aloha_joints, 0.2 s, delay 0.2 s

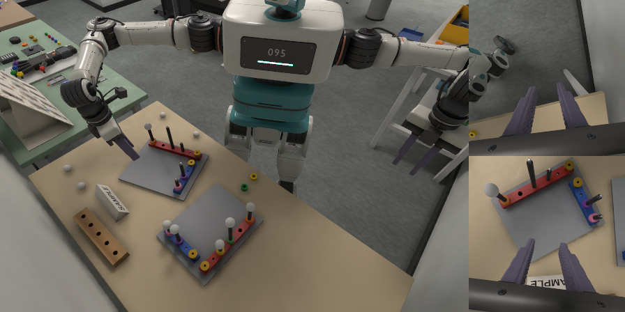R joints 85 82 -85 103 -79 95 -114, 360 -417 154, -15 15 -98, 71 71 1, 45. L joints 96 92 -80 126 -81 103 -2, 309 400 227, 0 0 -100, 60 80 0, 37. Torso joints 348. Base. Camera 837 20 804, -62 -13 -77, -20 98 0
[1.667, 1.603, -1.393, 2.195, -1.407, 1.794, -0.035, 0.29, 1.479, 1.438, -1.485, 1.806, -1.386, 1.649, -1.983, 0.35, 0.348, 0.000, 0.000, 0.000]

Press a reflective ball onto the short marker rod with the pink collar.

[1.667, 1.602, -1.393, 2.195, -1.408, 1.794, -0.034, 0.29, 1.409, 1.500, -1.475, 1.527, -1.486, 1.584, -2.241, 0.35, 0.348, 0.000, 0.000, 0.000]
